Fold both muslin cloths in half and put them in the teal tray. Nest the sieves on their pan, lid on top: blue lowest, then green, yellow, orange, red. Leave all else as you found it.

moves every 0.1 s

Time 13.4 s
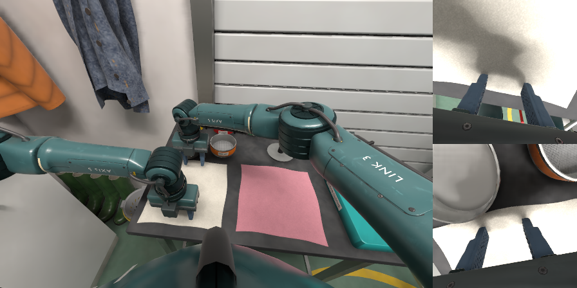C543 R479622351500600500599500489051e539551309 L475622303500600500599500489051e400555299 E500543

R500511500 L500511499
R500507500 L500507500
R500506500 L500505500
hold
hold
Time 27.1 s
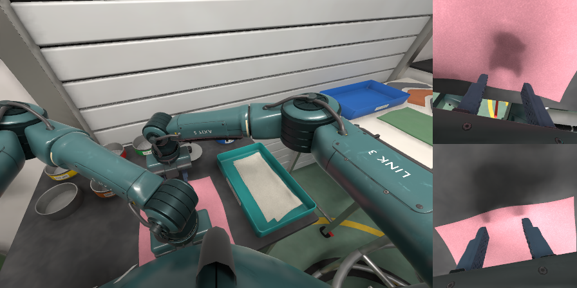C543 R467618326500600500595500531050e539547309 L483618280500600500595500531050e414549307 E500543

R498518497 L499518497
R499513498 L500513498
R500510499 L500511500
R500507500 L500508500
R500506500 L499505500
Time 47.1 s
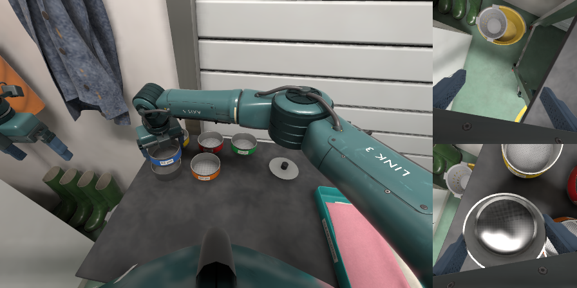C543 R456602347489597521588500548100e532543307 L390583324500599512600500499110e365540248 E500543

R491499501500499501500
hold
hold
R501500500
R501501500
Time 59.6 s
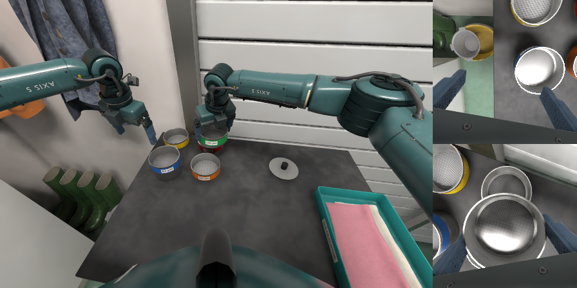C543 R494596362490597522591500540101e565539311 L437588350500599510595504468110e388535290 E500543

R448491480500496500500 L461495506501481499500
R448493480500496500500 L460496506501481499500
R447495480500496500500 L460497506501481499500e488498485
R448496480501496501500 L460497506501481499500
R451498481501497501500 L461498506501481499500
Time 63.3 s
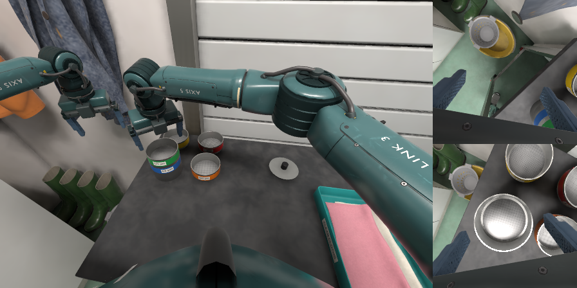C543 R458588346488597521587500550110e534536308 L410590361496599511593500537110e383536285 E500543

R538484489 L549517521501496500500
R551495486 L550517521501496500500
R555500484 L550517521500496500500
R555501484499501500500 L549516521500496500500
R555501484 L549516521501496500500
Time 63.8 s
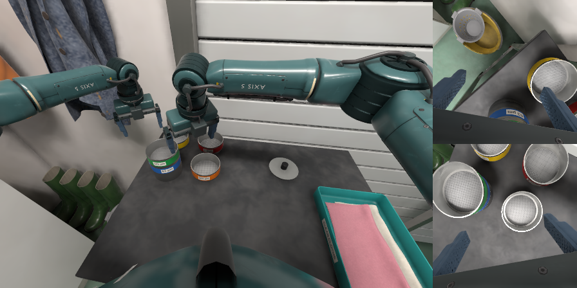C543 R485585338488597522587500549110e562531310 L437599373495599510590500544110e401539301 E500543

R555501484499500500500 L549516520501496500500
R555502484 L548516520501496500500
R551501485 L541514517501497500500
R545501487 L529510512
R535501490 L516506507500499500500
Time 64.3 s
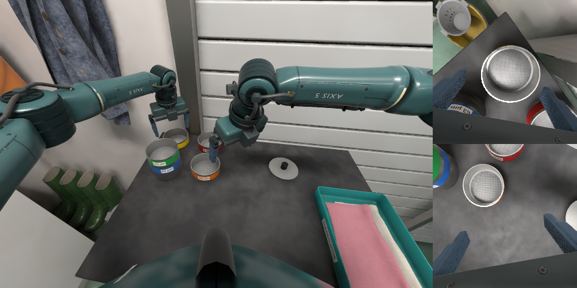C543 R512585331488597522587500549110e590532303 L458607381494599510587500549110e423544310 E500543

R523501493 L506502503
R513501496
L499500501
hold
hold
hold
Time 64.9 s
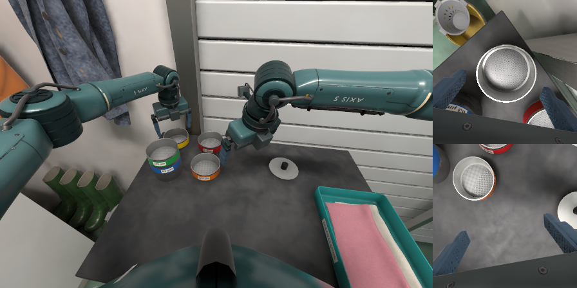C543 R517585329488597521587500549110e596532299 L459607382494599510587500549110e426544311 E500543

L500501500
L501502501
L501505502
L501508502
L501513502
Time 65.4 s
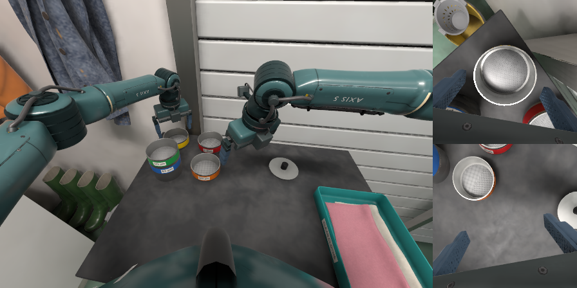C543 R517585329488597521587500549110e596532299 L460610382494599510587500549110e428546311 E500543

L500518502
L499521502
L498521502
L499515502
L500510501
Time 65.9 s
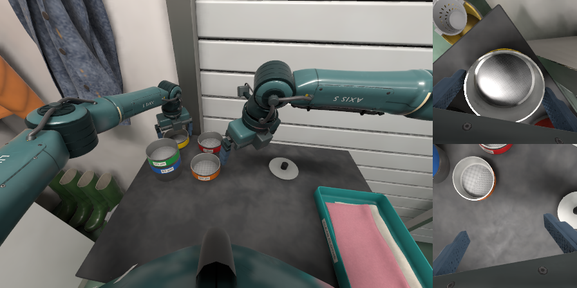C543 R517585329488597521587500549110e596532299 L459619383494599510587500549110e431551311 E500543

hold
hold
L500500500501500500460
L500500500500500500460
L499500500500500500460
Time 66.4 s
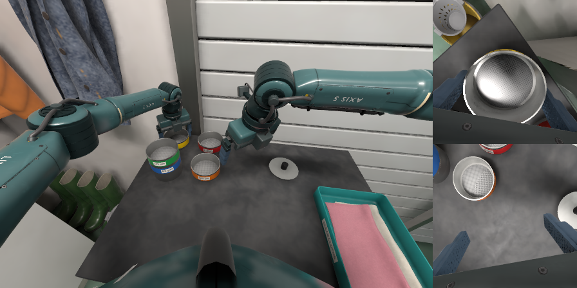C543 R517585329488597521587500549110e596532300 L459620383494599510587500549102e431552311 E500543

L500500500500500500490
L500499500500500500490
L500492500500500500490
L500481500
L500466500
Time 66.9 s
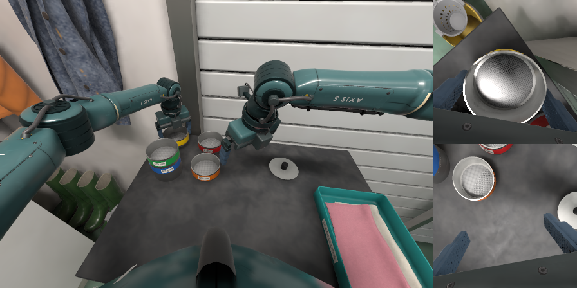C543 R517585329488597521587500549110e596532299 L459615383494599511587500549101e430550311 E500543

L501453500
L500446500
L500446498
L499454484
L497464467
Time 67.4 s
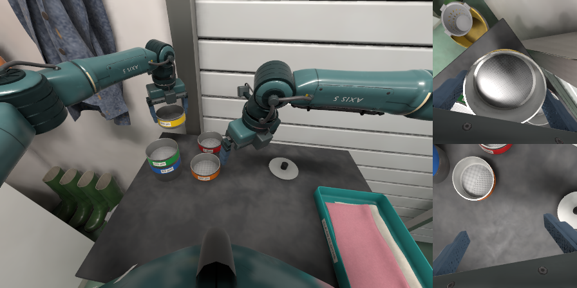C543 R517586329488597521587500549110e596532299 L459588378494599511587500549101e424536310 E500543

L495479454e456482484
L496490447
L496498446
L496501449
L497502461
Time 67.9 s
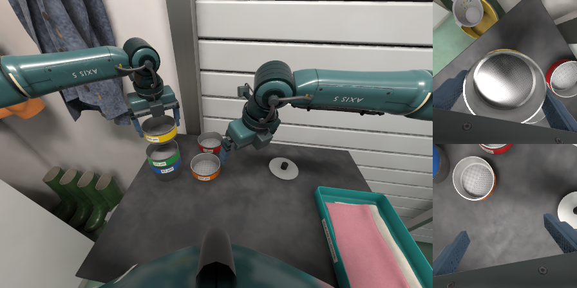C543 R517586329488597521587500549110e596532299 L456584352494599512587500549101e402531300 E500543

L499501475
R501500500 L500501488
L500501496
hold
hold
L501504500
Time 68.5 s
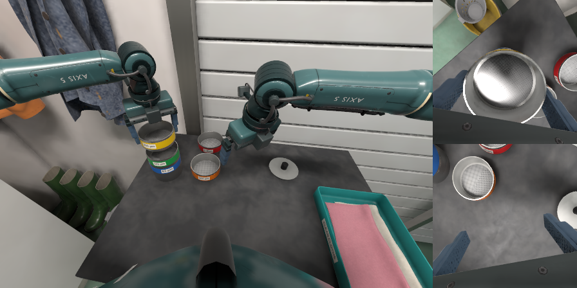C543 R517585329488597521587500549110e596532299 L456585347494599511587500549101e398531298 E500543

L501509499
L502515498
L502517499
L501516499
L500512499
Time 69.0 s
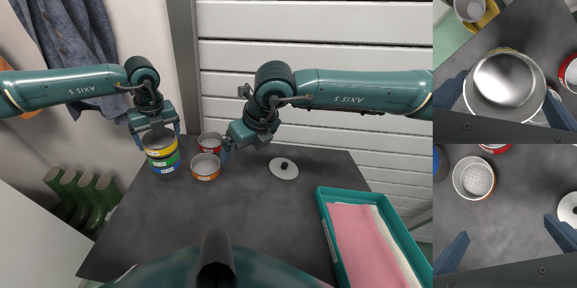C543 R517585329488597521587500549110e596532299 L457592347494599511587500549101e398534299 E500543

L500508499
L500505500
hold
hold
L500503500500500500510
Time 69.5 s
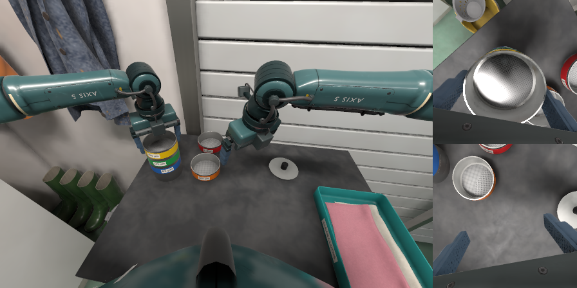C543 R517585329488597521587500549110e596532299 L457594347494599511587500549102e398535299 E500543

hold
hold
hold
R499500500 L500498500
R495504502500499500500 L500492501
R490509505500498500500 L500484501
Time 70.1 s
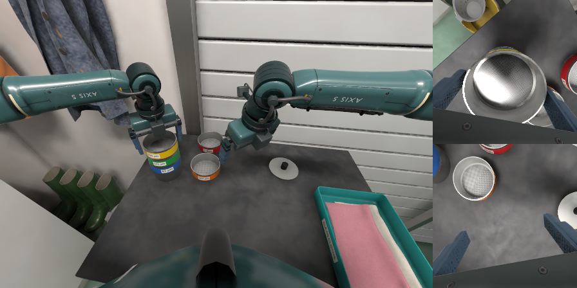C543 R516586329488597521587500550110e595533300 L457593347494599511587500549110e398535299 E500543

R482516510500497500500e482504510 L500473500
R475522514500495500500 L498465500
R468528517500493500500 L486467502
R463531519500493500500 L472477504
R465530518500493500500 L458492506e479498483
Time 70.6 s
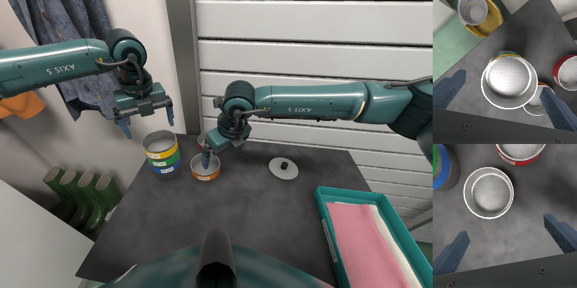C543 R502599337486597519582500558110e581539307 L451578348494599511587500549110e395529295 E500543

R470526515501494500500 L449503508e476503480
R479518511501496500500 L445509508e476507479
R487511507501497501500 L445510507499500500500e479508480
R494505503 L444509507e481507480
L445509508
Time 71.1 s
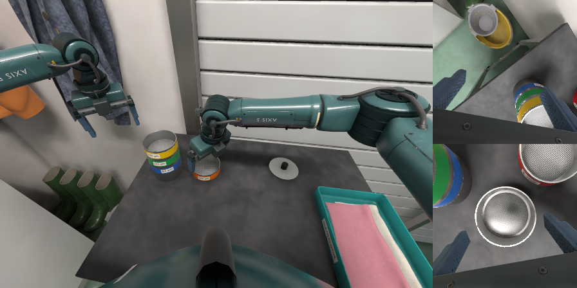C543 R492608343485597519577500564110e571544310 L422582352494599510587500549110e383532284 E500543

R500499500500500500500 L447509508
L449508507
R500500501 L460506505
L474504504
L488502502
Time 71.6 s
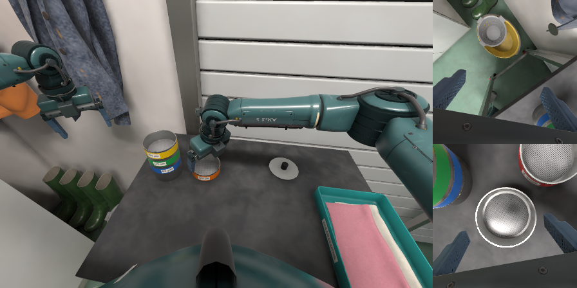C543 R492607343485597519577500564110e571544310 L399586356494599510587500549110e378535279 E500543

hold
L500500500
hold
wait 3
L501500500
hold
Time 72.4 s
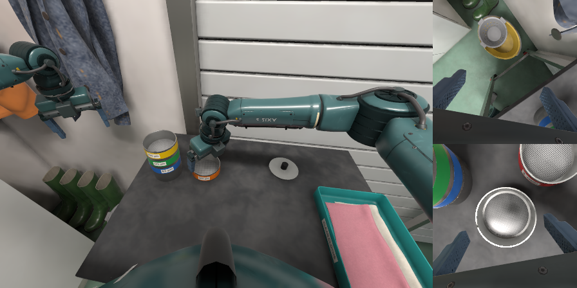C543 R492607343485597519577500564110e571544310 L398586356494599511587500549110e378535279 E500543

hold
hold
R500504501
R499509502
R498516503
R498520504
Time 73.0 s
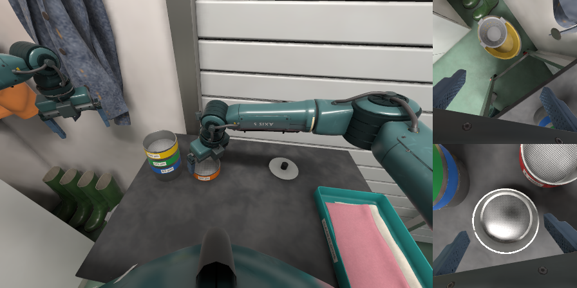C543 R491612344485597519577500564110e570546310 L398586356494599511587500549110e378535279 E500543

R498520504
R497518504
R498514503
R499509502
hold
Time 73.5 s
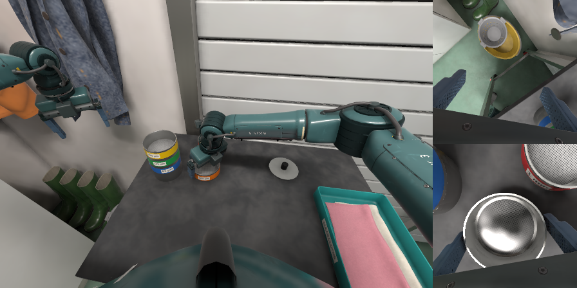C543 R490620345484597519577500564110e567551310 L398586356494599511587500549110e378535279 E500543

R500501500
R500500500500500500460
R500500500500500500460
R500500500500500500460
R500500500500500500460
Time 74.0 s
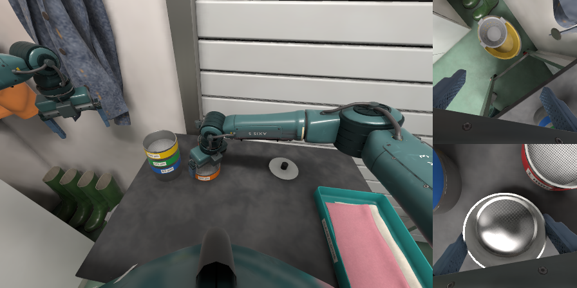C543 R490620346484597519577500564102e567551310 L398586356494599511587500549110e378535279 E500543

R500499500500500500490
R500493500500500500490
R500484500500500500490
R500470500
R500459500
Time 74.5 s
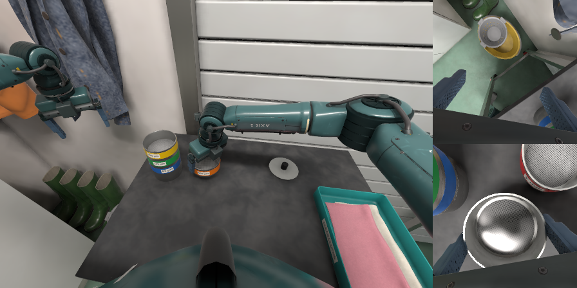C543 R490611345484597519577500564102e568547310 L398586356494599511587500549110e378535279 E500543

R500450501
R499445500
R498444500
R495445501
R482454502
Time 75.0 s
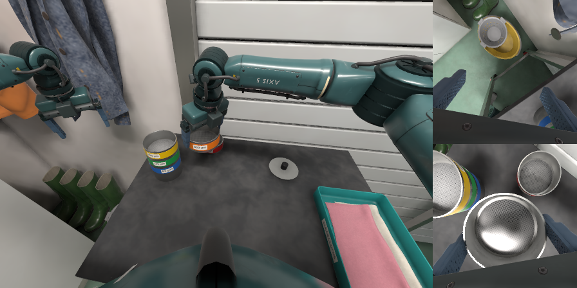C543 R488582346484597518577500564102e568533310 L398586356494599511587500549110e378535279 E500543

R466464502
R453481502
R447494503501501500500
R449501503
R455502503
